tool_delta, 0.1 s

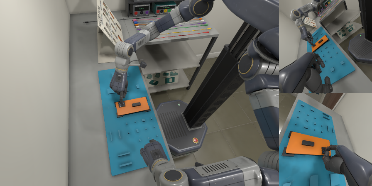R -55 678 472, 3 99 12, -27 13 -95, 0, tips 33 78 94, 29 108 121, 5 40 64, -10 37 59, -22 38 55. L 90 624 131, -1 100 -1, 25 0 -97, 18, tips 17 -24 107, 17 -70 108, 6 -43 74, -10 -40 66, -22 -39 59. Base. Camera 1518, 4 82 57, 100 -5 0

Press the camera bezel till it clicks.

R501499520508500500500t500500500i500501500m500499500r500500500l500500501 L498500501500500500500t500500500i500500500m500500500r500500500l500500499
